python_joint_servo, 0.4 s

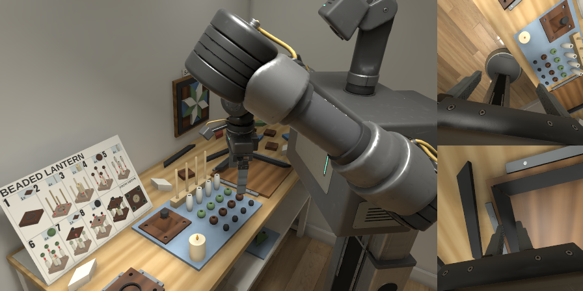R joints 96 108 -124 106 -63 -9 36, 188 -643 52, 0 0 -100, -77 64 0, 24. L joints 124 -3 -92 124 -67 26 -138, 316 -19 333, 0 0 -100, 0 -100 0, 110. Torso joints 787. Base. Camera 457 646 779, -12 -87 -47, -99 12 3
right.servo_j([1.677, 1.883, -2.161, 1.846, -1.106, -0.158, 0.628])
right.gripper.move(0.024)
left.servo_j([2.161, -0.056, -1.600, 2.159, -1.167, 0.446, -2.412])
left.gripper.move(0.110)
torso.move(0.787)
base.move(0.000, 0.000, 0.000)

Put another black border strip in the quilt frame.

right.servo_j([1.720, 1.861, -2.263, 1.812, -1.043, -0.165, 0.613])
right.gripper.move(0.000)
left.servo_j([2.160, -0.057, -1.601, 2.160, -1.167, 0.444, -2.412])
